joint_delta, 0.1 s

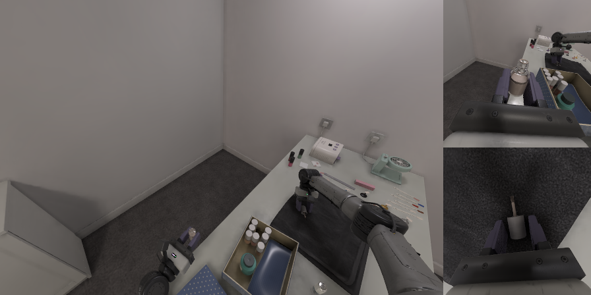R joints 23 62 -29 49 -98 99 -161, 340 -654 33, -35 36 -87, 71 70 0, 41. L joints 33 18 -61 96 86 -11 131, 492 -113 180, 37 -93 0, -93 -37 0, 26. Torso joints 425. Base. Camera 230 -51 768, 64 -46 -61, -58 -81 0

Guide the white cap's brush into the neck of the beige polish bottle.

R500500500500500500500497 L500500500500500500500494
